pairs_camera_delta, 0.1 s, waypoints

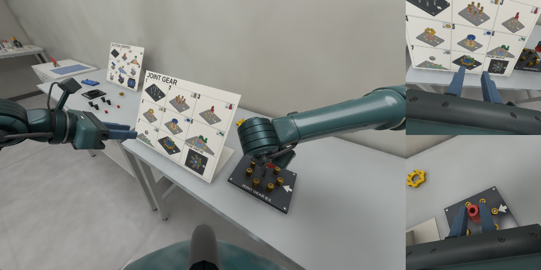R 208 60 438, 52 26 81, 67 47 -58, 23. L -206 -9 404, 55 5 83, 74 43 -52, 32. Base. Camera 1295, 0 -77 -64

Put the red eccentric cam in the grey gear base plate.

R: position x=-1 y=+4 z=+3 rotation rx=+0.2 ry=-0.5 rz=-0.5 grip=-22 | L: position x=+1 y=-1 z=+0 rotation rx=-0.1 ry=+0.3 rz=+0.4 | base forward=+0 left=+0 turn_left=+0.0
